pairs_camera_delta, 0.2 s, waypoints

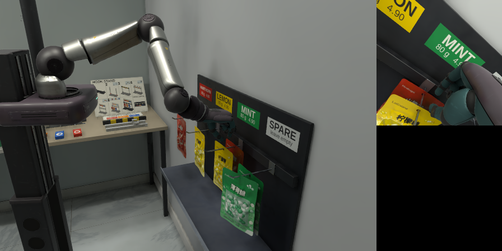R 129 38 932, 34 82 46, 87 -46 19, 8, tips 15 30 124, 16 63 125, 7 44 74, -10 40 66, -21 39 59. Camera 1522, 0 -93 -36

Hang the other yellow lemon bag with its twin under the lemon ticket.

position x=+5 y=+3 z=-10 rotation rx=+0.2 ry=+0.2 rz=-0.7 thumb thumb_x=+0 thumb_y=+0 thumb_z=+0 index index_x=+0 index_y=+0 index_z=+0 middle middle_x=+0 middle_y=+0 middle_z=-1 ring ring_x=+0 ring_y=+0 ring_z=+0 little little_x=+0 little_y=+0 little_z=+0
